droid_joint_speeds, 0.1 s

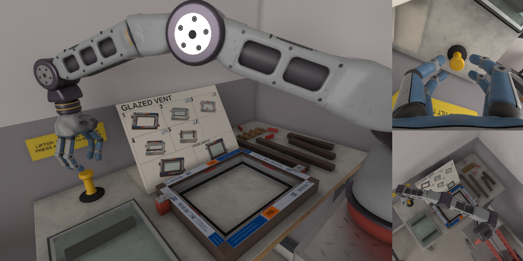R joints -34 61 45 0 75 -82, 896 424 131, -1 -1 -100, -44 90 0, 44, tips 18 -30 147, 18 30 147, -18 30 147, -18 -30 147. Torso joints 445. Base. Camera 250 513 429, 73 -58 -37, -64 -77 -6

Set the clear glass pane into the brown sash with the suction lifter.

[0.01, 0.17, -0.28, 0.02, 0.11, -0.05, 0.63, 0.000, 0.000, 0.000, 0.000, 0.000, 0.000, 0.000, 0.000, 0.000, 0.000, 0.000, 0.000, 0.000, 0.000, 0.000, 0.00]
